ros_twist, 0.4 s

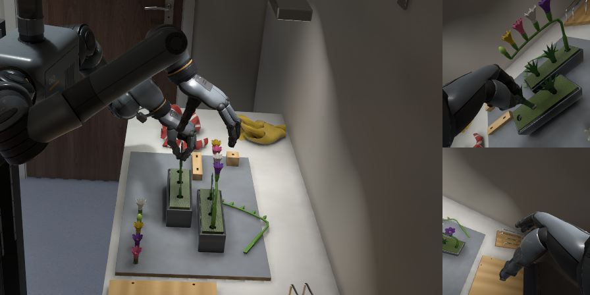R 560 -231 441, 0 0 -100, 100 0 0, 96, tips 17 -13 122, 29 106 123, 6 107 125, -18 107 121. L 439 107 173, 6 3 -100, -99 -15 -6, 0, tips 17 -41 123, 24 -55 125, 6 -53 125, -14 -42 56. Base. Camera 752 -1475 1092, -11 87 -48, 98 18 9

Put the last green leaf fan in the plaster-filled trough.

right_twist: {linear: {x: 0.000, y: 0.000, z: 0.000}, angular: {x: 0.00, y: 0.00, z: 0.00}}
right_gripper: {position: 0.096}
right_thumb: {thumb_x: 0.000, thumb_y: 0.000, thumb_z: 0.000}
right_index: {index_x: 0.000, index_y: 0.000, index_z: 0.000}
right_middle: {middle_x: 0.000, middle_y: 0.000, middle_z: 0.000}
right_ring: {ring_x: 0.000, ring_y: 0.000, ring_z: 0.000}
left_twist: {linear: {x: 0.000, y: 0.001, z: -0.027}, angular: {x: 0.00, y: 0.00, z: 0.00}}
left_gripper: {position: 0.000}
left_thumb: {thumb_x: 0.000, thumb_y: 0.000, thumb_z: 0.000}
left_index: {index_x: 0.000, index_y: 0.000, index_z: 0.000}
left_middle: {middle_x: 0.000, middle_y: 0.000, middle_z: 0.000}
left_ring: {ring_x: 0.000, ring_y: 0.000, ring_z: 0.000}
cmd_vel: {linear: {x: 0.000, y: 0.000}, angular: {z: 0.000}}
